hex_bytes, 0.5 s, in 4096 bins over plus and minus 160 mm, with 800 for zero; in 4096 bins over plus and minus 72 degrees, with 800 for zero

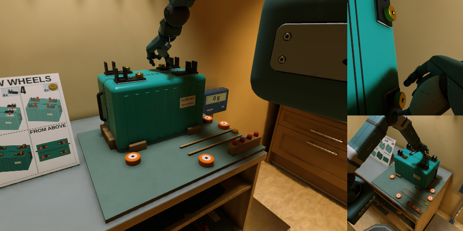R -51 136 821, 22 85 47, -87 -4 48, 34, tips 15 16 124, 15 87 126, 6 44 75. Base. Camera 399, 0 41 91, 100 -1 0

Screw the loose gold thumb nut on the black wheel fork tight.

7FB7E57F87BD70972FBC27FF8298038017A88028007FF7F0800800800
